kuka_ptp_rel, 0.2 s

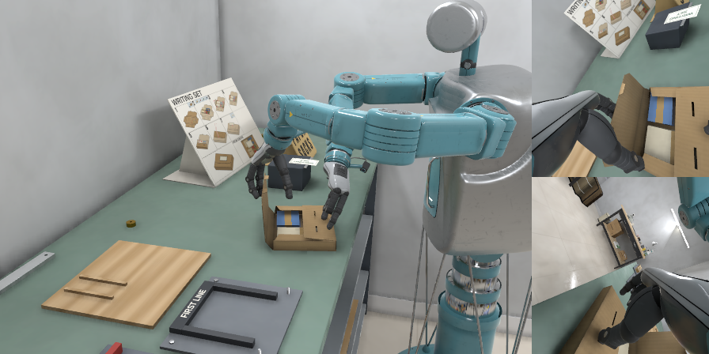R joints 100 -2 -105 94 65 -26 4, 404 214 52, 30 26 -92, -23 95 19, 49, tips 15 3 124, 15 91 126, 6 44 74. L joints 113 52 -100 100 92 -65 17, 535 230 119, -20 11 -97, -83 52 23, 82, tips 15 2 124, 21 -95 126, 4 -95 125. Torso joints 255. Base. Camera 336 1349 583, 18 -92 -35, -98 -19 -1

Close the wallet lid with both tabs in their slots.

R: PTP_REL {A1 0.11, A2 0.01, A3 0.11, A4 0.14, A5 -0.07, A6 -0.15, A7 0.14}
R: GRIP(51.2)
R: SET_thumb({thumb_x -1.0, thumb_y -0.6, thumb_z 1.1})
L: PTP_REL {A1 1.47, A2 2.18, A3 -0.67, A4 3.87, A5 3.77, A6 -0.35, A7 -6.57}
L: GRIP(82.0)
